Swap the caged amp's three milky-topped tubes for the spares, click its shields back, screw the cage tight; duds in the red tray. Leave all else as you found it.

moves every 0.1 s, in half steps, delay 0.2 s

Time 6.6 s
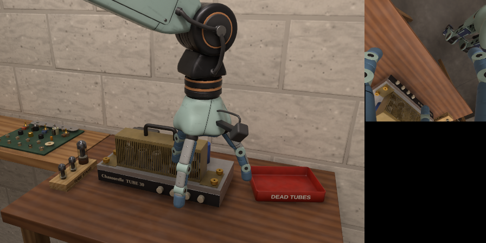C522 R508575372499600500400499494142t500418647i571541647m429541647e434485335

hold
R500486500
R500464500
R500450500
R500448500
R500464500
R500484500
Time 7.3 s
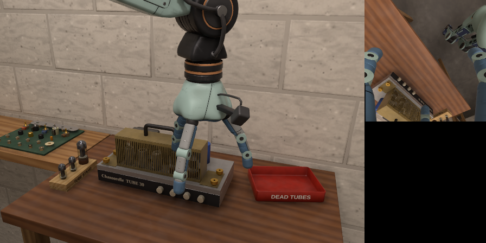C522 R508566372500600500400500494142t500418647i571541647m429541647e432484334

hold
hold
hold
B501498495
B504494483
B507488468
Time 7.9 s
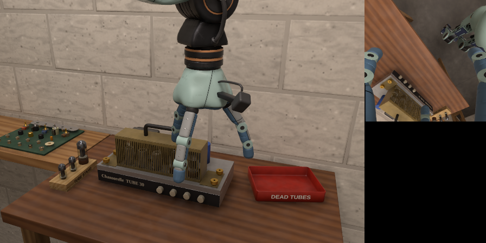C522 R509564371500600500400500495142t500418647i571541647m429541647e432484334

B510482453
B513477441
B514475433
B514474430
B514474432
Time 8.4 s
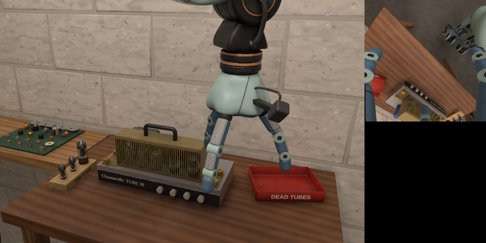C522 R526564361499600500401499513142t500418647i571541647m429541647e444484338

B513476437
B511480446
B508485459
B505491475
hold
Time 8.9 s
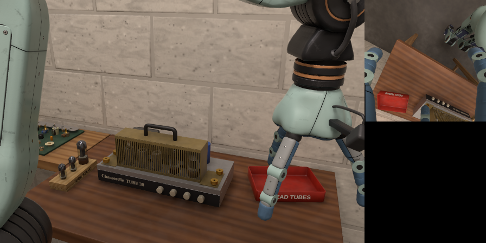C522 R544564344499600500406499534142t500418647i571541647m429541647e459484339

hold
B500500500
hold
hold
hold
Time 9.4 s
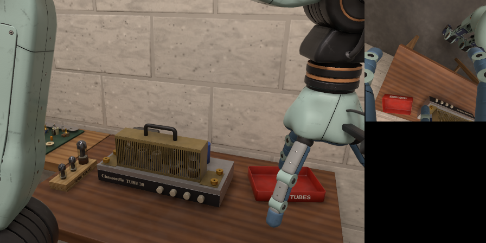C522 R545564342499600500407500536142t500418647i571541647m429541647e460484339

hold
hold
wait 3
R496500504t500501500i499500500m501500500
R475498528t500512500i490494500m510494500
R451498558499498501500
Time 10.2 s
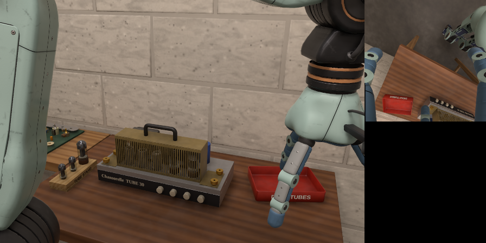C522 R545564342499600500407499536142t500418647i571541647m429541647e460484339

R431502581497496503500t500510499i491495499m509495499
R420508592499496504500t500508502i488493503m512493503
R416512597499496504500t500498500i499499500m501499500
R415514596499496504500t500498499
R416514597499496504500t500499499
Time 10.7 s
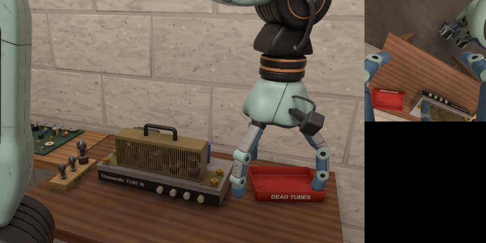C522 R531565358498600498406499534118t500432647i558533647m442533647e450483339

R415514598499496504500t500515501i481489500m519489500
R415516598499496504500t500503500i499500500m501500500
R415516598500496506500t500498499i504503499m496503499
R415516598499496507500t500493499
R418516598
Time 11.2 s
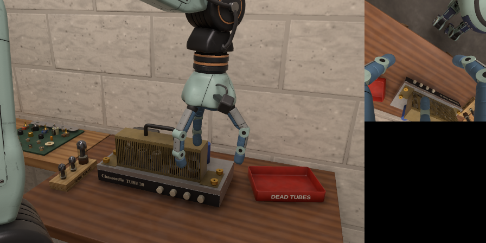C522 R506569387496600494405498530104t500437647i551529648m449529648e445482336

R417518600499496504500
R415516598499496504500
R415516598499496507500
R418516598499496507500
R418518598499496504500
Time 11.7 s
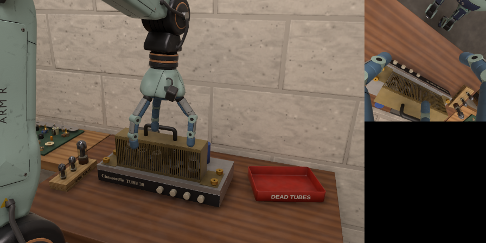C522 R486573410494599492404496527119t500432647i559534647m441534647e450483342

R417518600499496504500
R415518598499496504500
R417516600499496504500
R417518600500498506500
R417520600500498506500
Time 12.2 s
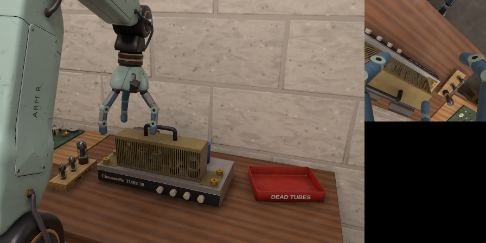C522 R461578439491599488403494523120t500432647i559534647m441534647e452491366

R417524600499496504500
R418532598499496504500
R420546592499496504500
R426562586499498504500
R439584574499498504500
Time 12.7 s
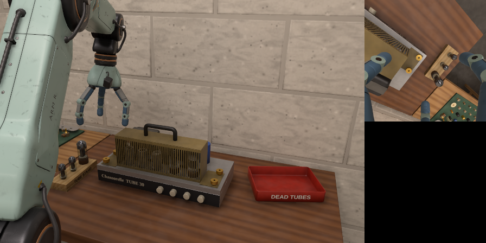C522 R438584465488598486402491520120t500432647i559534647m441534647e446508391

R454598558
R472598537500498503500
R486584519
R496548507
R499516501
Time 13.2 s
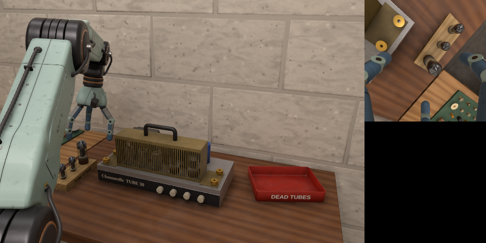C522 R425607480486598484402489518120t500432647i559534647m441534647e441527406

hold
hold
hold
R500506500
R503512497
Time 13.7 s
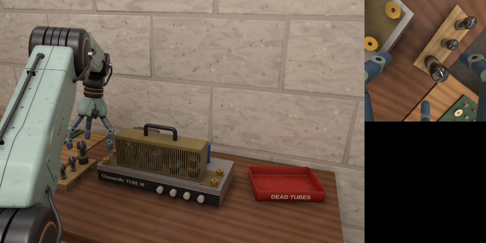C522 R425611481486598484402489518120t500432647i559534647m441534647e441527406

R522512490
R542506486
R537502477
R523502465t500493499
R513502458t500484498
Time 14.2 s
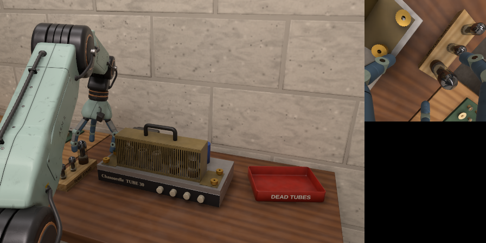C522 R429613479486598485402488518113t500442648i559534647m441534647e443526405

R505502464t500478498
R475500489t500478497
R447498514t500493499
R461500540t500503501
R497500554t500506501
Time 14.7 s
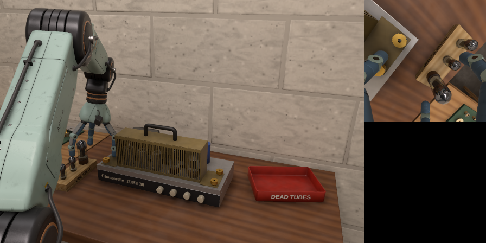C522 R427613472486598485402489518124t500426645i559534647m441534647e444519401

R532502534t500505501
R544504502
R524500482
R507502471t500494499
R507502466t500489498
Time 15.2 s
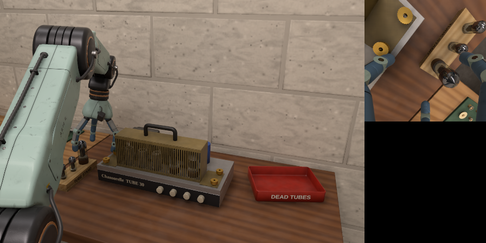C522 R429613479486598485402489517114t500441648i559534647m441534647e443526405

R511502464t500486498
R486502477t500482498
R459500498t500482497
R468500530
R496500550t500503501
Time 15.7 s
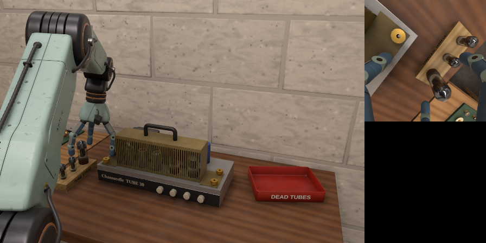C522 R427613473486598485402489518121t500429646i559534647m441534647e443520402

R529502534t500506502
R541504502t500506502
R527500481
R510502471t500495499
R506502463t500489498
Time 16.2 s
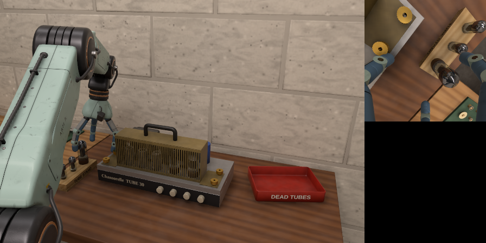C522 R429613479486598485402489517114t500441648i559534647m441534647e443526405

R508502464t500485498
R486502477t500482497
R460500499t500482497
R468500530t500491498
R496500550t500502501
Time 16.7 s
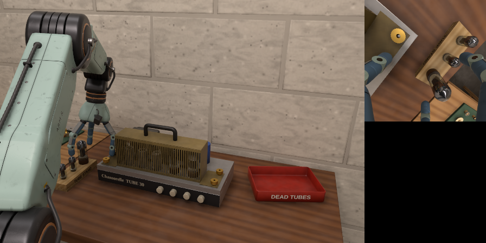C522 R426613474486598485402489518123t500428646i559534647m441534647e442521402

R527502532t500506501
R541504502t500506501
R526502480
R510502471
R506502463t500489499
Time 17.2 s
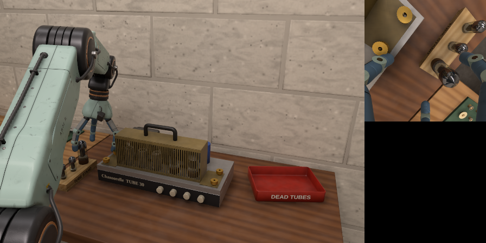C522 R429613480486598485402489517114t500441647i559534647m441534647e443526405

R509502463t500486499
R486502477t500482498
R460500499t500482497
R468500530t500491498
R496500550t500502501
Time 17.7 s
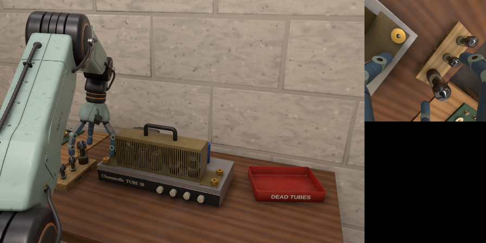C522 R427613473486598485402489518121t500430646i559534647m441534647e443520402

R527502532t500506501
R541504502t500506501
R527502481
R510502471
R506502463t500489499
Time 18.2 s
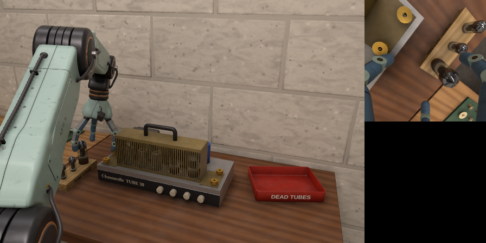C522 R429613480486598485402489517115t500439647i559534647m441534647e443527406

R509502463t500485499
R486502477t500482498
R460502499t500482497
R468502530
R496500550t500502500
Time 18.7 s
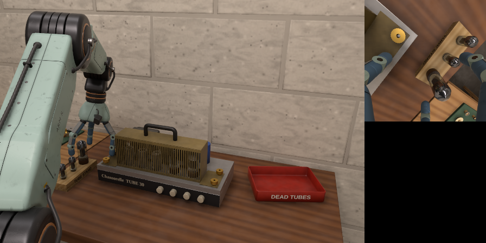C522 R426613474486598484402489518123t500428646i559534647m441534647e442521402

R527502532t500506501
R544504502t500506501
R527500481
R508502473t500495500
R506502463t500489499
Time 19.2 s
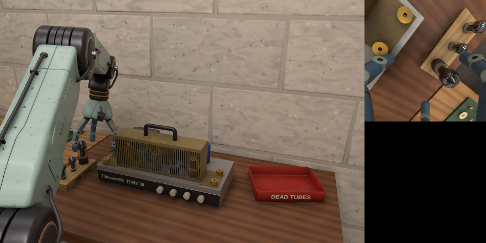C522 R430613480486598485402489517114t500440647i559534647m441534647e443527406

R508502461t500485499
R487502475t500481498
R460500497t500481497
R466500520
R489500536t500502500
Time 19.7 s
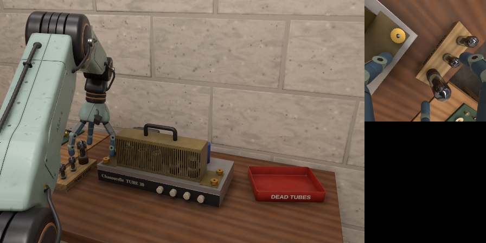C522 R427613473486598485402489518121t500430647i559534647m441534647e443520402

R506500535t500507501
R506500524
R501500511
R499500504
hold
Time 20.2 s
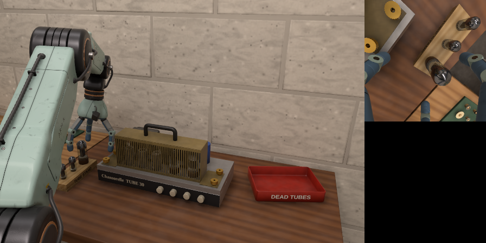C522 R425613481486598484402489518120t500431646i559534647m441534647e441528407

hold
R524502494
R540504488
R529502483
R510502474
R506502463t500489499
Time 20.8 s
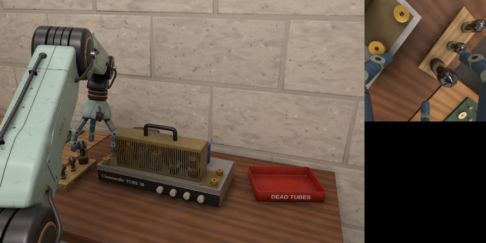C522 R429613480486598485402489517115t500440647i559534647m441534647e443526405

R508502461t500485499
R487502475t500481498
R462500501t500481497
R468500533t500491498
R494502551t500503500
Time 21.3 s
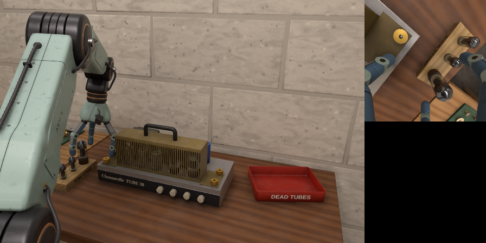C522 R428613473486598485402489517119t500433647i559534647m441534647e443520402

R527502532t500507501
R544502502
R527500481t500503501
R507502471
R505504461t500489499
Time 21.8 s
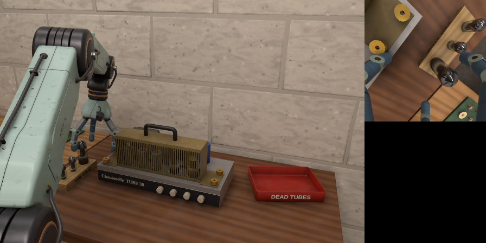C522 R429613480486598484402489518117t500437647i559534647m441534647e443527406

R509504463t500485498
R487502475t500481498
R462500498t500481497
R469500532
R496502550t500502500
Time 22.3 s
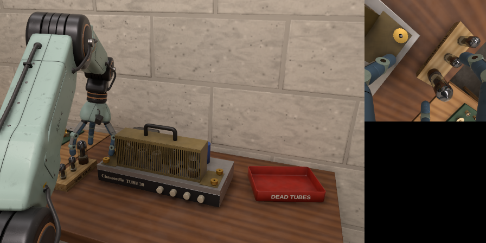C522 R427613473486598485402489518121t500430647i559534647m441534647e442521402

R527504532t500506501
R543504503t500506501
R527500481t500503501
R510502471
R505502461t500489499
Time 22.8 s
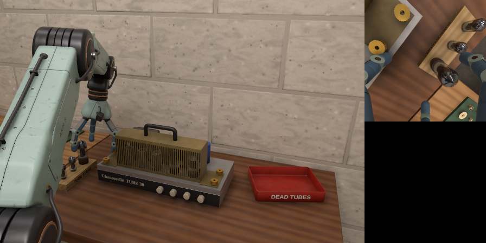C522 R429613480486598484402489518117t500436647i559534647m441534647e443527406

R508502461t500485498
R487502475t500481497
R462500498t500480497
R469500529t500487497
R494500548t500501500
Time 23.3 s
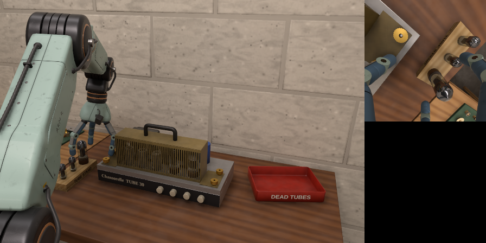C522 R427613473486598485402489518121t500431646i559534647m441534647e442521402

R525502533t500507501
R540504503t500507502
R527502481t500504501
R508502473
R505504464t500490499
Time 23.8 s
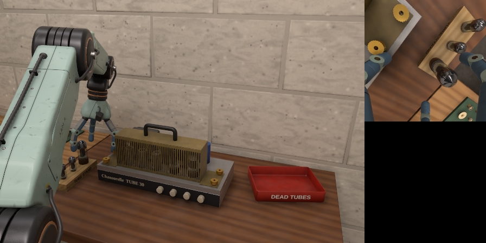C522 R429613480486598484402489518117t500436647i559534647m441534647e443527406

R508502464t500486499
R487502475t500483498
R464500498t500482497
R469500529t500491498
R494500548t500502500
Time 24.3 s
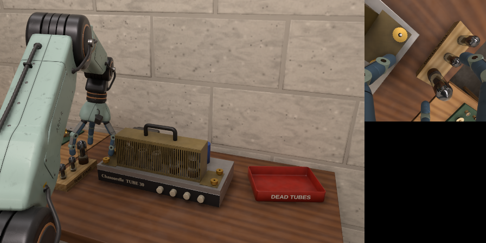C522 R427613473486598485402489518121t500431647i559534647m441534647e442521402

R526502531t500506501
R541504502
R526502483
R508502473
R505502464t500490499
